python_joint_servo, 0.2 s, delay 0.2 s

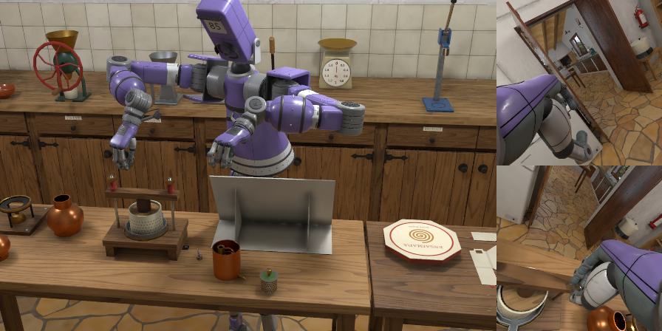R joints 116 53 -105 120 61 -68 69, 475 -153 1116, 1 -1 -100, 100 9 1, 10, tips 15 33 124, 24 57 126, 6 59 125, -10 42 56. L joints 107 76 -86 134 40 -67 73, 479 250 1211, 44 -1 -90, -90 -7 -44, 25, tips 16 -19 107, 17 -74 108, 6 -44 74, -10 -40 66. Torso joints 522. Base. Camera 1653 1230 1959, -72 -54 -43, -59 81 -2
right.servo_j([2.029, 0.921, -1.826, 2.091, 1.065, -1.179, 1.213])
right.gripper.move(0.010)
right.move_thumb(0.015, 0.033, 0.124)
right.move_index(0.024, 0.057, 0.126)
right.move_middle(0.006, 0.059, 0.125)
right.move_ring(-0.010, 0.042, 0.056)
left.servo_j([1.863, 1.324, -1.495, 2.334, 0.698, -1.170, 1.268])
left.gripper.move(0.025)
left.move_thumb(0.016, -0.019, 0.107)
left.move_index(0.017, -0.074, 0.108)
left.move_middle(0.006, -0.044, 0.074)
left.move_ring(-0.010, -0.040, 0.066)
torso.move(0.522)
base.move(0.000, 0.000, 0.000)

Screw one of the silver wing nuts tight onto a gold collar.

right.servo_j([2.008, 0.861, -1.798, 1.866, 1.131, -1.124, 1.052])
right.gripper.move(0.000)
right.move_thumb(0.018, 0.061, 0.113)
right.move_index(0.021, 0.043, 0.120)
right.move_middle(0.005, 0.046, 0.118)
left.servo_j([1.863, 1.326, -1.494, 2.336, 0.699, -1.170, 1.268])
left.gripper.move(0.024)
left.move_middle(0.006, -0.044, 0.073)
left.move_ring(-0.010, -0.040, 0.065)
